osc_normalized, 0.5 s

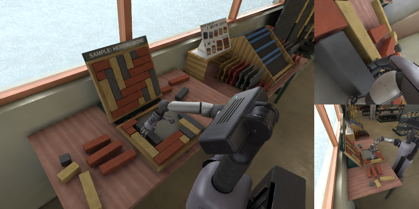R 494 -258 840, 15 -4 -99, 26 97 0, 52, tips 12 6 105, 18 71 106, 3 71 106, -11 72 102. Base. Camera 100 357 1720, 37 -65 -66, -84 -54 6

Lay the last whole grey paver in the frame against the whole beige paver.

[0.013, 0.029, 0.090, 0.446, -0.130, -0.008, -0.33, 0.000, 0.024, 0.001, 0.000, -0.014, 0.000, 0.000, -0.021, 0.000, 0.000, -0.018, 0.000, 0.000, 0.000, 0.000]
